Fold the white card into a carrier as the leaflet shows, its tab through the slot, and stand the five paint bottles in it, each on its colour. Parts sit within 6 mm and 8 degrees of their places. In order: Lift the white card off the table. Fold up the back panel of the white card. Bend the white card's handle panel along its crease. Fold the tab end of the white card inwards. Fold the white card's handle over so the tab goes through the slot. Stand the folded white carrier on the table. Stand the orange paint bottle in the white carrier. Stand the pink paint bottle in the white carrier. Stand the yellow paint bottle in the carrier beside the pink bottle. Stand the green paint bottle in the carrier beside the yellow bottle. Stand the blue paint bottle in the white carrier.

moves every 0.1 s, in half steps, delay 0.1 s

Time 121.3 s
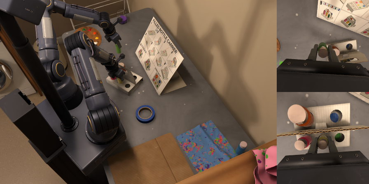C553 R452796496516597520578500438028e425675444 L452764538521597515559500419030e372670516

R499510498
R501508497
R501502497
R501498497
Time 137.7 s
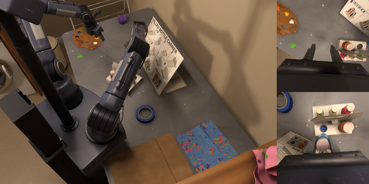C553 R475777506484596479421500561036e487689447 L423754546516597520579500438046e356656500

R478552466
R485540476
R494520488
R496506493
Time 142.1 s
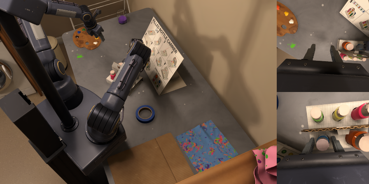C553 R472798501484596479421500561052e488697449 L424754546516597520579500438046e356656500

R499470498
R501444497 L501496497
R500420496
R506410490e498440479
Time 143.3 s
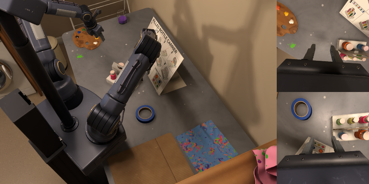C553 R494765480484597479421500561052e501669424 L424754546516597520579500438046e356656500

R570460427
R569462430
R567464433
R556468444
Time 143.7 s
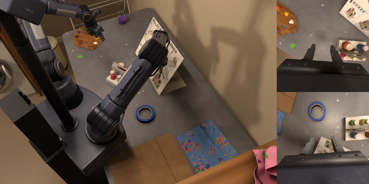C553 R508757465484597479421500561052e505662410 L424754546516597520579500438046e356656500

R543476457
R525486474
R510494485
hold
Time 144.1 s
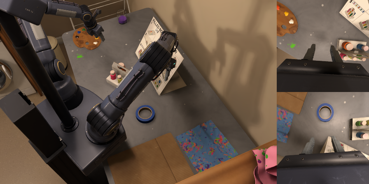C553 R514754459484596479421500561052e506660404 L424754546516597520579500438046e356656500

R499498498
hold
hold
hold
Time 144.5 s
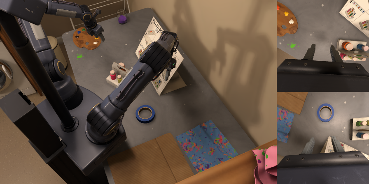C553 R514754459484596479421500561052e506660404 L424754546516597520579500438046e356656500

R499500498
hold
R499500498
hold
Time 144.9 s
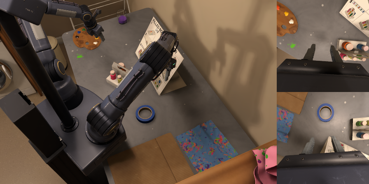C553 R514754459484596479421500561052e506660405 L424754546516597520579500438046e356656500

hold
hold
hold
hold
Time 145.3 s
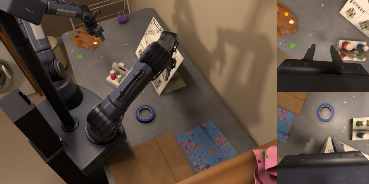C553 R514754459484596479421500561052e506660405 L424754546516597520579500438046e356656500

done
